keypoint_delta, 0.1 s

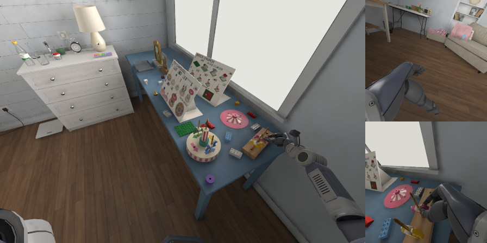R 456 602 476, -50 64 58, 76 0 65, 2, tips 15 34 125, 16 59 126, 6 43 74, -10 40 66, -21 40 60. L -437 842 -44, -65 64 41, 54 0 84, 96, tips 15 12 123, 21 -106 124, 4 -106 125, -13 -107 122, -28 -104 102. Base. Head 3 45. Camera 1471, 0 71 71, 100 0 0

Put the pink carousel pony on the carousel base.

R500500500504499504497499498t501511495i502489495m500500497r500500497l500500497 L500500500500500500500500500 B500500500
